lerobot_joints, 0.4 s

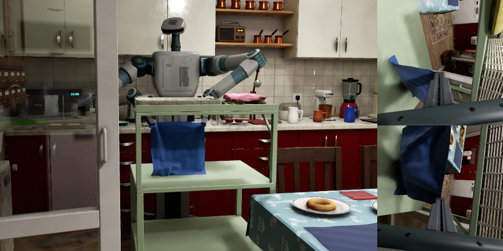R joints 37 50 -47 120 -157 55 -37, 699 -230 1056, 82 27 -51, 52 0 85, 2. L joints 98 24 -131 117 4 -58 -141, 698 35 1055, 80 -34 -49, 53 0 85, 2. Torso joints 840. Base. Camera 2793 -467 1301, -97 20 -12, 20 98 1
{"right_j1.pos": 36.6, "right_j2.pos": 49.6, "right_j3.pos": -47.1, "right_j4.pos": 119.7, "right_j5.pos": -157.2, "right_j6.pos": 55.1, "right_j7.pos": -36.6, "right_grip.pos": 1, "left_j1.pos": 98.2, "left_j2.pos": 24.0, "left_j3.pos": -130.7, "left_j4.pos": 116.6, "left_j5.pos": 4.1, "left_j6.pos": -58.3, "left_j7.pos": -141.0, "left_grip.pos": 1, "t1.pos": 839.5, "forward.pos": 0.0, "left.pos": 0.0, "turn_left.pos": 0.0}

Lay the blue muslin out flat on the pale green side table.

{"right_j1.pos": 31.8, "right_j2.pos": 51.1, "right_j3.pos": -47.1, "right_j4.pos": 121.9, "right_j5.pos": -159.6, "right_j6.pos": 53.7, "right_j7.pos": -34.8, "right_grip.pos": 0, "left_j1.pos": 94.9, "left_j2.pos": 23.6, "left_j3.pos": -131.4, "left_j4.pos": 118.9, "left_j5.pos": 2.2, "left_j6.pos": -62.1, "left_j7.pos": -140.0, "left_grip.pos": 0, "t1.pos": 839.5, "forward.pos": 0.0, "left.pos": 0.1, "turn_left.pos": 0.0}
